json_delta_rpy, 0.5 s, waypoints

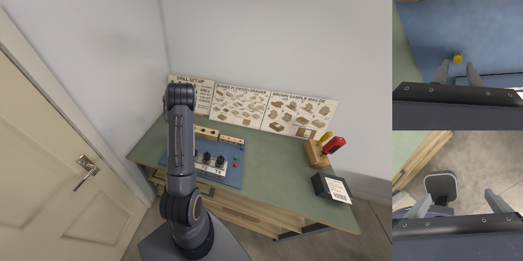R 391 -278 1197, 0 0 -100, 0 -100 0, 110. L 290 579 916, 0 0 -100, 43 -90 0, 35. Base. Head 54 45. Camera 20 66 1598, 42 57 -71, 80 -59 0

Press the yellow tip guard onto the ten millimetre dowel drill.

{"right": {"position": {"x": 0.2, "y": 0.1, "z": -0.1}}, "left": {"position": {"x": 2.0, "y": 0.1, "z": -23.5}}, "head": {"pan": -0.1, "tilt": 0.0}}
